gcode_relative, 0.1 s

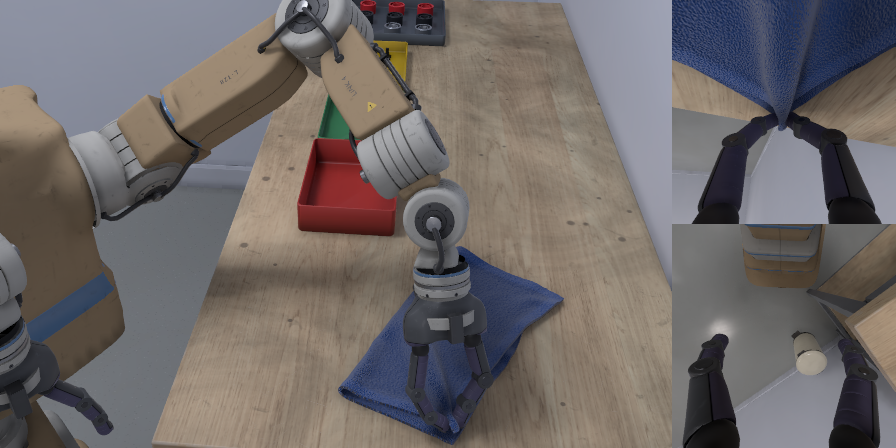R 283 22 968, 0 0 -100, 0 100 0, 126, tips 0 -74 146, 0 74 147. L 484 412 927, 34 -15 -93, 41 91 0, 1, tips 0 7 146, 0 -10 147. Camera 851 -51 1603, -63 51 -58, 63 78 0

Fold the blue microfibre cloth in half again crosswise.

T2 G91 G1 X0.0 Y0.0 Z0.0 A0.0 B0.0 C0.0 S46.1
T2 M100 (thumb) 0.0 10.2 0.5
T2 M100 (index) 0.0 -12.6 1.5
